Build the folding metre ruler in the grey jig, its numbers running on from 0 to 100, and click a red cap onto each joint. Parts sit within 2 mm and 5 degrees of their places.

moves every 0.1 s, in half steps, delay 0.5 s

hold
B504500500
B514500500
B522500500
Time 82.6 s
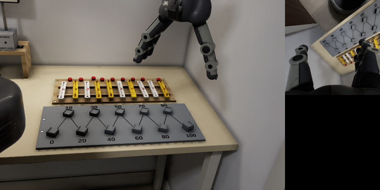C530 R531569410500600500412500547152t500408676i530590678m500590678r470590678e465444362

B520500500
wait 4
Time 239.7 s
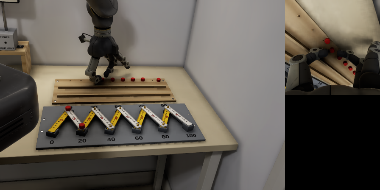C530 R478629493502600504554495584024t500476658i530619662m500523660r470625657e443490430

Rm500495500
Rt500504500
Rt500503500m500495500
Rt500503500m500495500
Rm500495500
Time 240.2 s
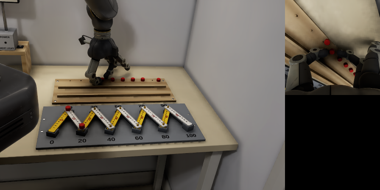C530 R478630493502600504554495584022t500476657i530619662m500522660r470625657e443490430

Rt500499500m500499499
Rt500500499i500503497m500498498r500495504
Ri500501499r500493506
R500494500t500502500i500500499m500497499r500493506
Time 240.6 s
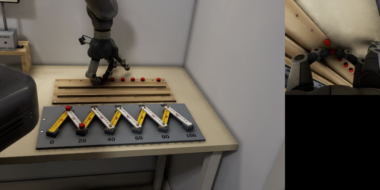C530 R478630493502600504554495584013t500480657i530619662m500517660r470625657e443491430

R500486500i500501500r500493506
R500474497r500494505
R501466492t500502499i500502498r500496503
R500460472i500499501r500499500
R499460447500502500500i500496503
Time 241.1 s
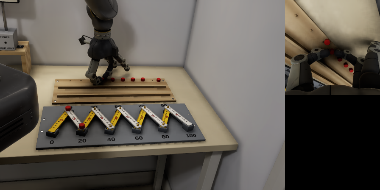C530 R478630493502600504554495584012t500480657i530617664m500515659r470620661e443490430

R500468426i500497502r500499501e490442465
R500480410i500499500r500497502e494446464
R501490405i500499501e506450462
R502494406i500497502r500499501e513454464
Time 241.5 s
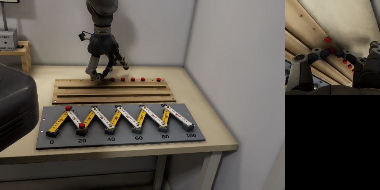C530 R478625493503600505553495584011t500480658i530617664m500515660r470614666e442487428

R501498405497502500500e515460465
R499500406i500499500r500499500e518464465
R502504403i500499500r500501499e522468467
R500506408e526472469
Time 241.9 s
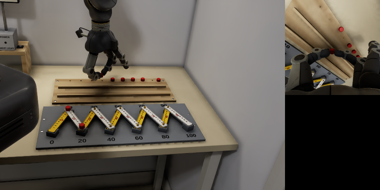C530 R478619477503600505554494584011t500480658i530614666m500515660r470613667e441474420

R500510420r500499500e527482476
R500514439e526492484
R500516462e522500495
R502518480498502501500e515506503
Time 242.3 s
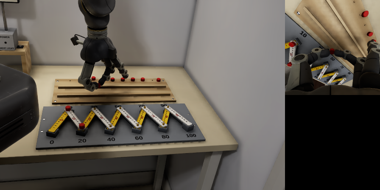C530 R478618456503600505555494583011t500480658i530611668m500515660r470611668e445464412

R501514492e509508505
R499506498e504504505
Re500500503
R500500500
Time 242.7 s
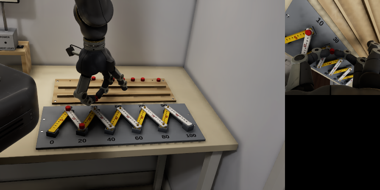C530 R478620439503600505555494583011t500480658i530610668m500515660r470610668e451460406

hold
hold
R500502500502500499500t500504498m500495498r500501500
R499506498t500506497i500496503m500492496r500496503
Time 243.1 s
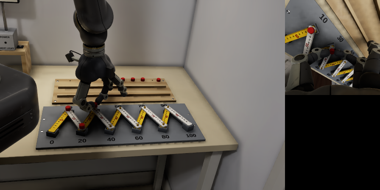C530 R478623436503600504555495583011t500480658i530610668m500515660r470609668e454461407

R500506497i500493504m500491496r500493504
R500506500t500506497i500492505r500492505
R500508500i500492505r500492505
R500508500i500492504r500492504
R500508500m500491496r500495502
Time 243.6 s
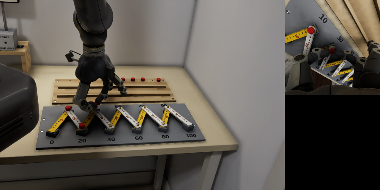C530 R479623436503600505555494583011t500481657i530610668m500515660r470610668e454461407

R500508500
R500510500i500498501r500498501
R500510500
hold
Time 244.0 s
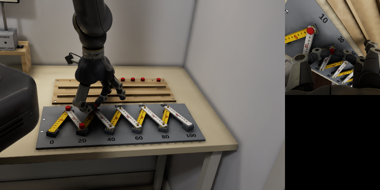C530 R479625436503600505555494583009t500482657i530601674m500514660r470601674e455462408

R500508500
hold
hold
R500504500t500504499m500493498
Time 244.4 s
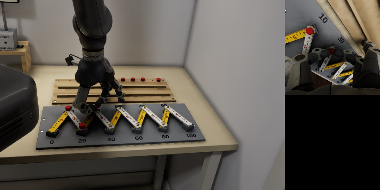C530 R478626436503600505555494583009t500482657i530596676m500514659r470596675e456463408

R500500500t500501500m500497500
R500500500t500499500m500501500
Rt500498500m500502500
R500500500t500497500m500503499
Rt500495500m500504499
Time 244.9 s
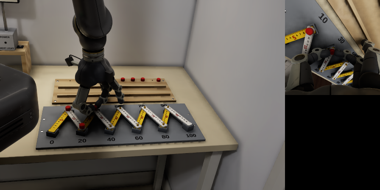C530 R478626436503600505556494583009t500482656i530595676m500514659r470595676e456463409

R500498500t500494501i500515492m500506500r500515492
R500494500t500497501i500520489r500519489
R500480503i500519488r500519488
R502468512i500515489r500515489
R506468536i500511491r500511491
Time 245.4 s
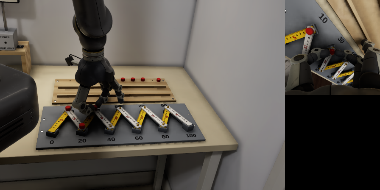C530 R478625436503600505555494583014t500480656i530595676m500517660r470595676e456463408

R511476562r500508494
R513486584i500504497
R515492596500498500500
R516498597
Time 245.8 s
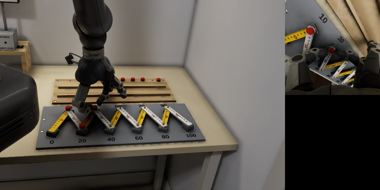C530 R479623436503600505555494583024t500475657i530613666m500522660r470612667e454461407

R516500597
R515504598
R516506597e491554543
R518510596502498499500
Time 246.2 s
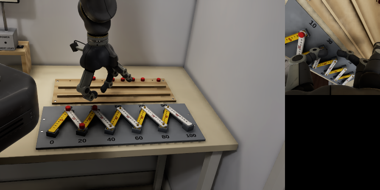C530 R481618451503600505555494583024t500475657i530624657m500523660r470625657e447464411

R514514594
R512520580
R511524558
R506524533
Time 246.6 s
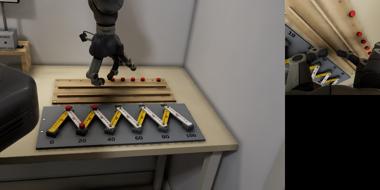C530 R484618471503600504555495583024t500475657i530625657m500523660r470624657e446471418

R501522514
R501516504
hold
R502502499
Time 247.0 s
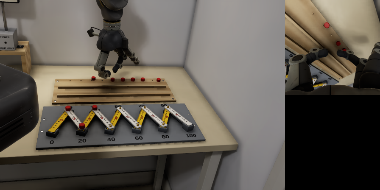C530 R487621490503600504554495584024t500475657i530625657m500523660r470624657e445485427

hold
hold
R500506500
R500512500498500501500
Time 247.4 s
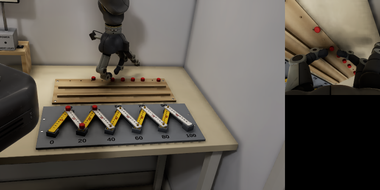C530 R488626495503600505554494584024t500475657i530625657m500523660r470624657e447491430

R500516500
R503516500
R500512500
R500510500
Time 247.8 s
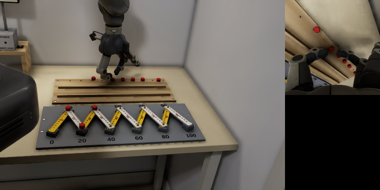C530 R488626495503600505554494584024t500475657i530625657m500523660r470624657e447491430

hold
hold
Rt500504501m500496501
hold
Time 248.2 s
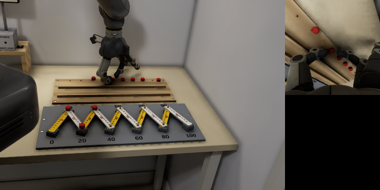C530 R488629495503600504554495584024t500475657i530625657m500523660r470624657e448493431

Rt500504500m500495500
Rt500504500m500495499
Rm500495500
Rt500503500m500495500
Rt500499500m500499499
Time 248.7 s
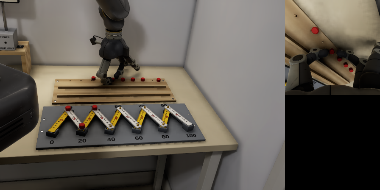C530 R488630495503600504554495584019t500478658i530625657m500520660r470624657e448494431

R500502500t500500499i500497502m500498498r500497502
Ri500495504r500495504
R500494500t500502500i500493505m500496499r500495504
R500486500i500492506m500497499r500492506
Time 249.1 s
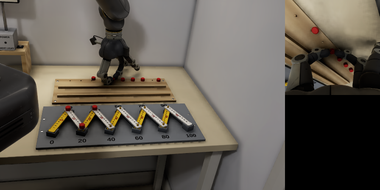C530 R488630495503600504554495584012t500480658i530624657m500516660r470624657e448494431

R500474497r500492506
R501466489t500502499i500495504r500493505
R502462468500498500500i500496503
R502464442500496500500
R504472422500494500500
R506480411500492500500
